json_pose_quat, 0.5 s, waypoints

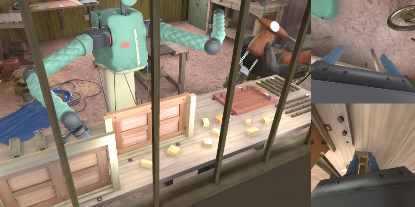R 844 -577 106, 12 33 -94, -98 -13 -17, 28. L 247 766 284, 0 0 -100, 0 100 0, 110. Base. Camera 1906 -812 1038, -73 43 -54, 51 86 0
{"right": {"position": [0.844, -0.577, 0.106], "rotation": [0.166, -0.750, 0.637, 0.062], "gripper": 0.028}, "left": {"position": [0.247, 0.766, 0.284], "rotation": [0.001, 0.000, -1.000, 0.000], "gripper": 0.110}, "base": [0.000, 0.000, 0.000]}

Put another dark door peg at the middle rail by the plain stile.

{"right": {"position": [0.908, -0.619, 0.076], "rotation": [0.190, -0.654, 0.711, 0.175]}}
